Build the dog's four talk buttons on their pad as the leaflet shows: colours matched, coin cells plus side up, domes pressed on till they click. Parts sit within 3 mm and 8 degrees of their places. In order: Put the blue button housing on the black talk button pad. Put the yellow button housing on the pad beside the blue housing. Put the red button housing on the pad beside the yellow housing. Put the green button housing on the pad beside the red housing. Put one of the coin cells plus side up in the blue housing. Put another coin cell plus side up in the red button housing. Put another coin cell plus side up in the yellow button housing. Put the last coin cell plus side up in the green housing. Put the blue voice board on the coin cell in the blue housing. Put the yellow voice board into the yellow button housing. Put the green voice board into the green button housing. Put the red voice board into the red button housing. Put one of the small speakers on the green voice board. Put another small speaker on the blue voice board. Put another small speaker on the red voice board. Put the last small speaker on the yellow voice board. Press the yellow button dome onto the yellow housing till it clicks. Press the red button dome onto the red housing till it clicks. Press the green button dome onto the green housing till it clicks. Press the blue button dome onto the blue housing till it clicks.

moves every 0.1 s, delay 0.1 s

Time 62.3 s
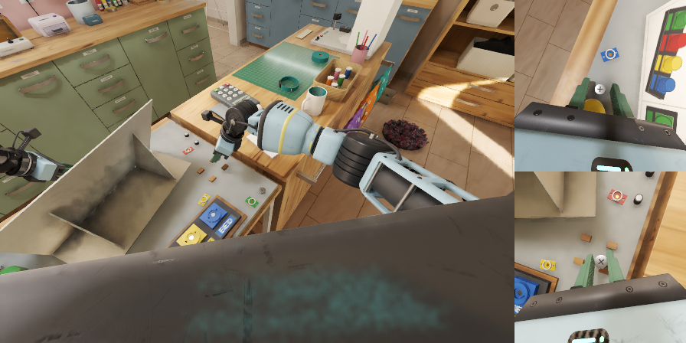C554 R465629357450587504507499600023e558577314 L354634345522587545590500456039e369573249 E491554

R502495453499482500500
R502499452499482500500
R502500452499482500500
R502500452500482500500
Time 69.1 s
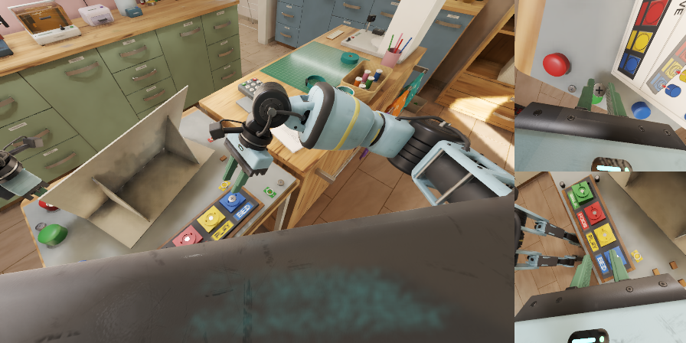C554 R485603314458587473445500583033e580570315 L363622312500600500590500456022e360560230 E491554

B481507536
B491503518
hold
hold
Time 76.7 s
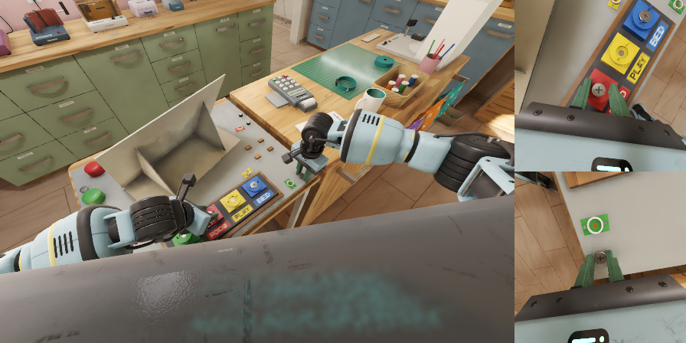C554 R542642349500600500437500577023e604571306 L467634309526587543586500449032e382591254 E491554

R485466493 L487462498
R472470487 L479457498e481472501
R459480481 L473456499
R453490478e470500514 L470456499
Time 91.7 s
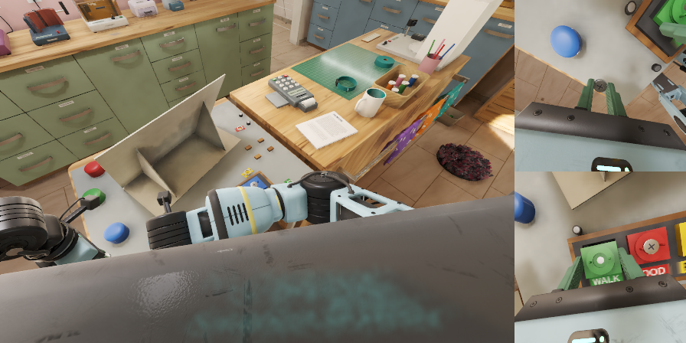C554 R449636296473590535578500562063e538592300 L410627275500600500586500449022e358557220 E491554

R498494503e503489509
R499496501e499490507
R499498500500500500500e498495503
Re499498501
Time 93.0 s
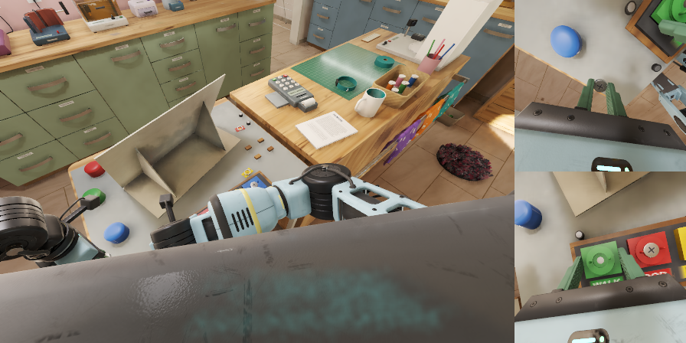C554 R449637297469587539578500562063e538590302 L410627275500600500586500449022e358557220 E491554

R500505500
R500504500
R500503500
hold
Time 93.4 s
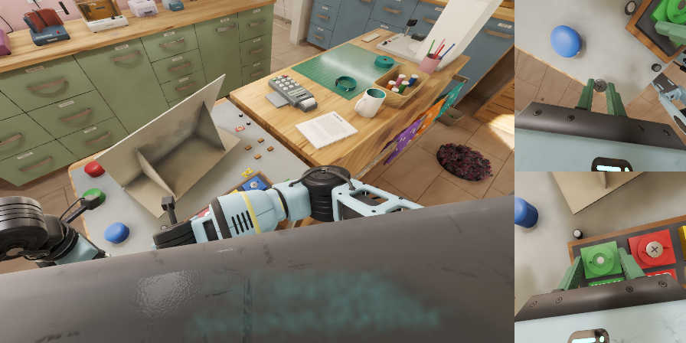C554 R449639297469587539578500562063e538590301 L410627275500600500586500449022e358557220 E491554

hold
R500501500500500500510
hold
hold
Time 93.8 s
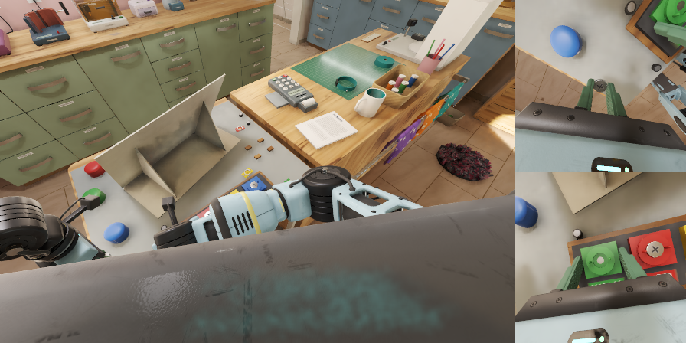C554 R449640297469587539578500562073e538591301 L410627275500600500586500449022e358557220 E491554

hold
R500496500 L501497500
R500490500 L502493501
R505481502499499499500 L511491505
R513473506497495497500 L525495511e506519527
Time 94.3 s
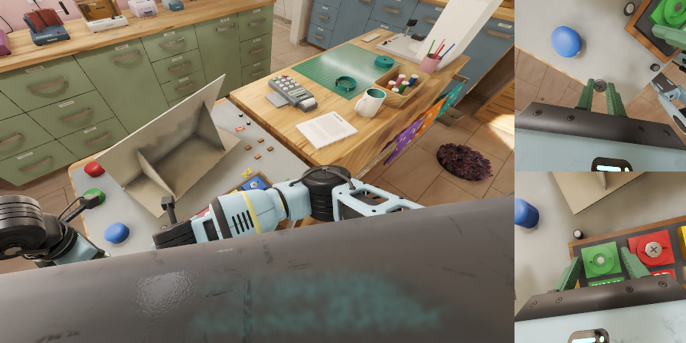C554 R449636297469587539578500563073e539589303 L411625276500600500586500449022e358558222 E491554

R524474513495492496488 L535499517
R536482519494491495500 L542503521
R543490522495491494485 L545506522
R546495523495491494500 L545506522
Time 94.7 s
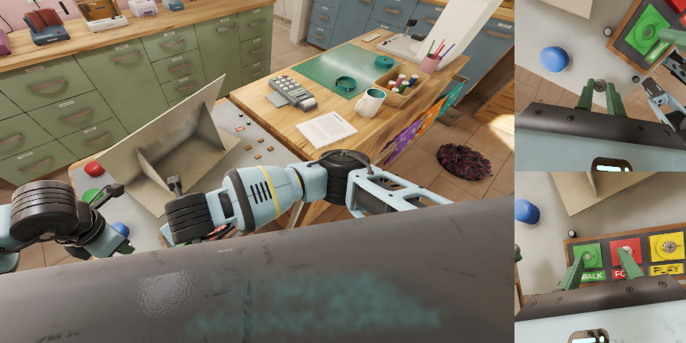C554 R461627303471591529570500571054e553582311 L427625283500600500586500448022e366573241 E491554

R546498524495491494492 L543507520
R546499524495491494500 L539508518
R546498524495491494494 L531509515
R546498524495491493500 L521511510
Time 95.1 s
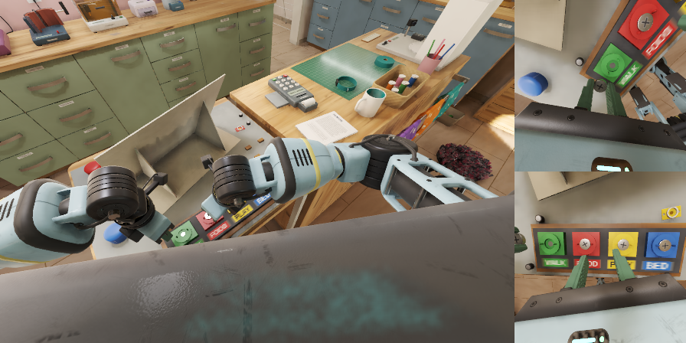C554 R482625313476595518560500580039e574576314 L445628292500600500586500448022e378583257 E491554

R546498524496491493500 L511510505
R546498524496491493500 L504506502
R546498524496491493500e532481497 L501502500
R547498524496491492500 L500501500
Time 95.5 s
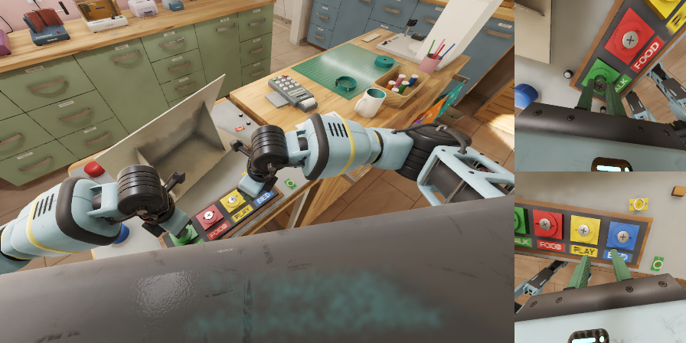C554 R503624324484598509548500588039e590569313 L449632294500600500586500448022e381586259 E491554

R547498525497491492500
R546498524497490493500
R542498522498491493500
R536498519498493494500
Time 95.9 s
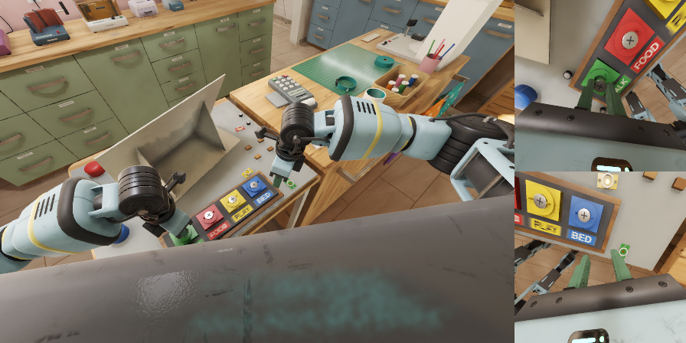C554 R523623335494600502534500594039e601563310 L449632294500600500586500448022e381586259 E491554

R527499515499495495500
R518499510499497497500
R510500505499498498500
hold
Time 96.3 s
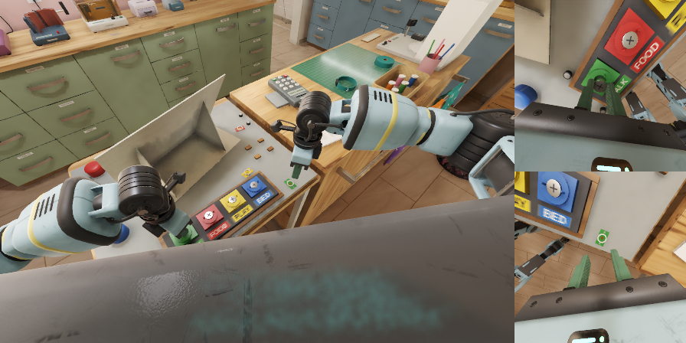C554 R534623340499600500528500596039e604561309 L449632294500600500586500448022e381586259 E491554

hold
R500500500
hold
L500502500
L499505500
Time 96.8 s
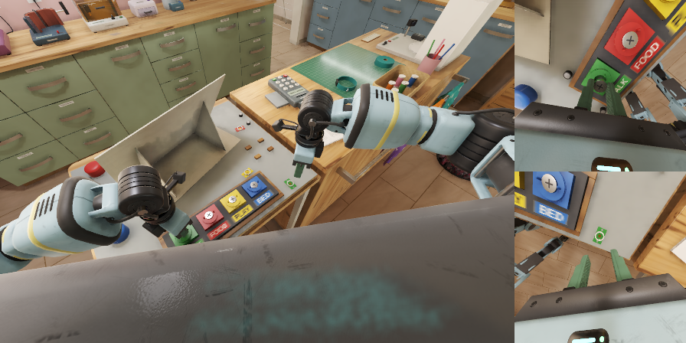C554 R534623340500600500527500596039e604561309 L449632294500600500586500448022e381586259 E491554

L499507499
L500509500
L500509500
L500507500
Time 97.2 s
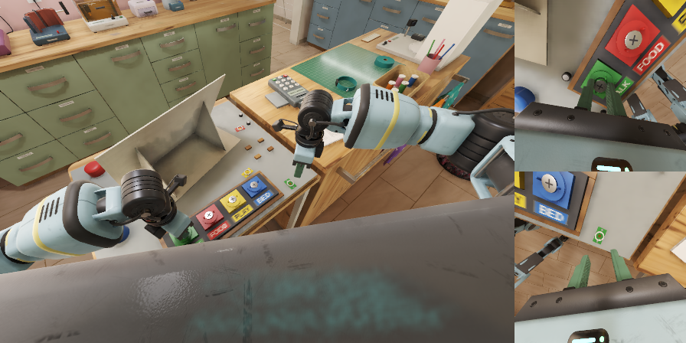C554 R534623340500600500527500596039e604561309 L449636294500600500586500448022e381587258 E491554

L500504500
L500502500
L500502500
hold
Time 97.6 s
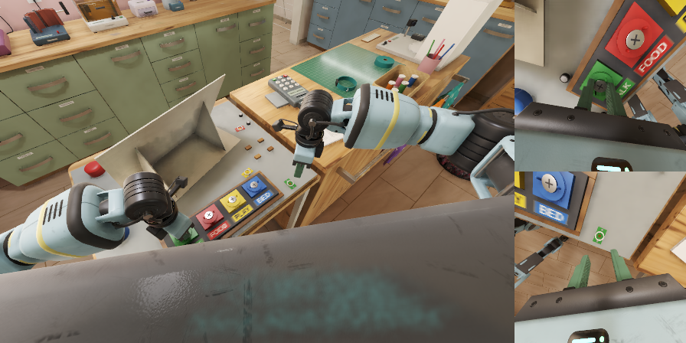C554 R534623340500600500527500596039e604561309 L449637294500600500586500448022e381587257 E491554

hold
L500500500500500500510
hold
hold
hold
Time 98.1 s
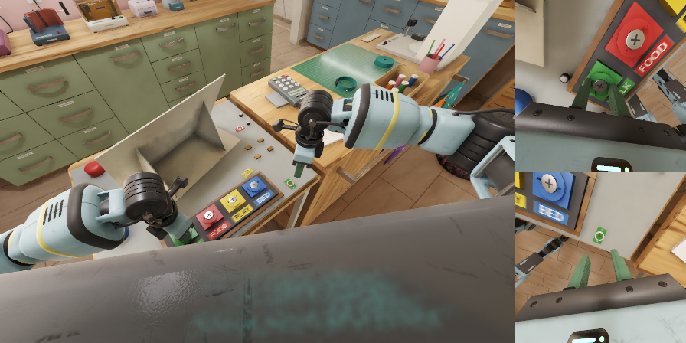C554 R534623340500600500527500596039e604561309 L449637294500600500586500448032e381587257 E491554

L500497500
L500489500
L497478500
L491467500
L483459501
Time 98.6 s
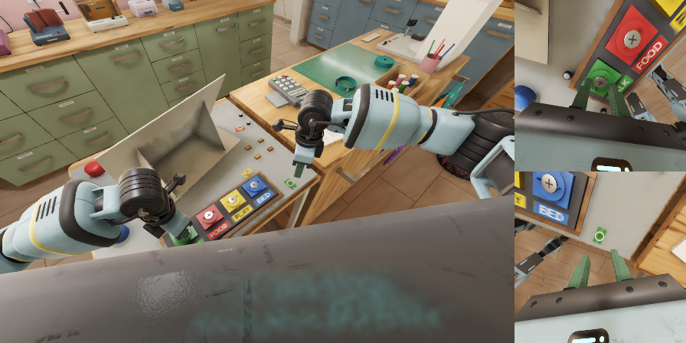C554 R534623340500600500527500596039e604561309 L448630294500600500586500448032e379584259 E491554

L477455501e480466500
L475454501e478459498
L473454502e480463494
L473455502500498500500e482462491
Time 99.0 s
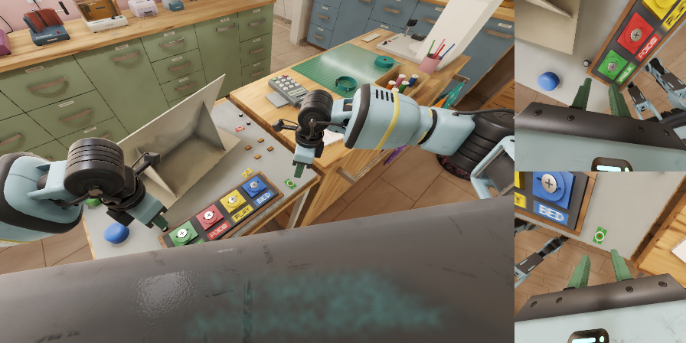C554 R534623340500600500527500596039e604561309 L438610294500600500586500448032e371568257 E491554

R500500500 L475458501500495500500e485466489
L476459501499490500500e489472489
L477462502499485500500e490472489
L478464503500482500500e491474490
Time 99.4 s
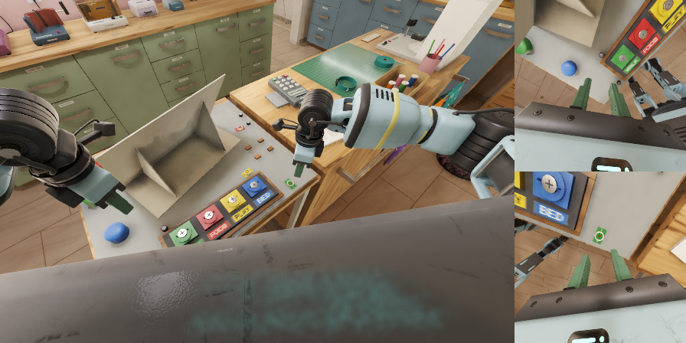C554 R534623341500600500527500596039e604561309 L427591295500600500591500459032e365554252 E491554

L479464503500481500500e493476490
L479464504499481500503e495477492
L479463505500481500500e497475493
L479470509500482500500e498479495
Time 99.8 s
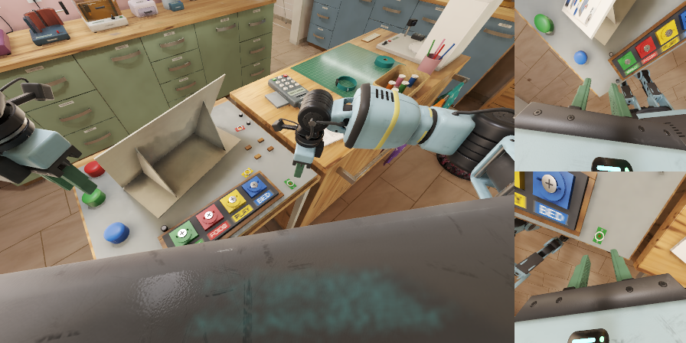C554 R534623341500600500527500596039e604561309 L417575297500600500599500487035e362543248 E491554

L477476516500482500500e500482498
L474490520500482500500e500489498
L471507521500482500500e499498495
L468518520500481500500
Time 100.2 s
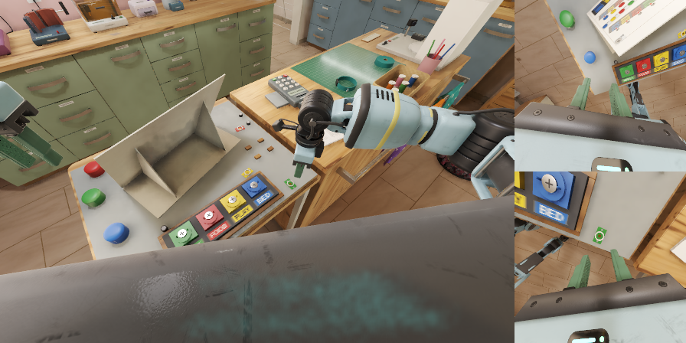C554 R534623340500600500527500596039e604561309 L406568304500600500599500515035e362538246 E491554

L468521517500481500500
L468525516500481500500
L469525516500482501500
L469525515500482500500
